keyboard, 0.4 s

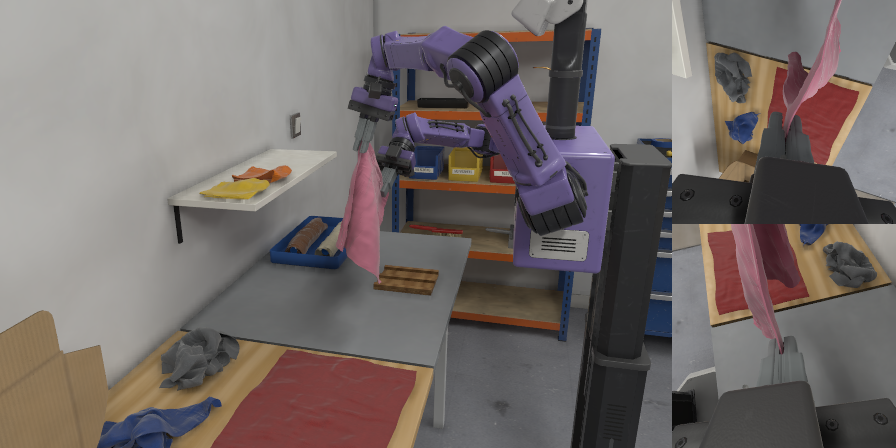R 106 396 1432, -42 62 -66, -89 -13 44, 2. L 49 251 1280, -29 96 -1, 91 27 -32, 6. Base. Camera 732, -1 32 95, 100 3 0

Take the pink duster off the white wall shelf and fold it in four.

R> f1 z3 L> x2
